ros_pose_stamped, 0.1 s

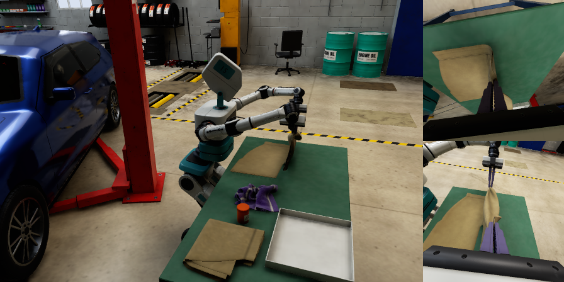R 572 -167 289, 2 70 -71, 100 -1 2, 4. L 532 192 158, 4 -61 -79, 100 3 3, 5. Base. Camera 763 -1889 1022, -34 84 -42, 93 36 -3
right_pose: {position: {x: 0.5721, y: -0.1673, z: 0.2894}, orientation: {x: -0.654, y: -0.655, z: -0.276, w: 0.258}}
right_gripper: {position: 0.0038}
left_pose: {position: {x: 0.5324, y: 0.1919, z: 0.1580}, orientation: {x: 0.664, y: 0.675, z: -0.215, w: 0.240}}
left_gripper: {position: 0.0047}
base: {forward: 0.0000, left: 0.0000, turn_left: 0.000}

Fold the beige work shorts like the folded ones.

right_pose: {position: {x: 0.5620, y: -0.1676, z: 0.2795}, orientation: {x: -0.651, y: -0.660, z: -0.274, w: 0.254}}
right_gripper: {position: 0.0007}
left_pose: {position: {x: 0.5284, y: 0.1925, z: 0.1561}, orientation: {x: 0.668, y: 0.672, z: -0.210, w: 0.240}}
left_gripper: {position: 0.0031}
base: {forward: -0.0001, left: 0.0000, turn_left: 0.000}
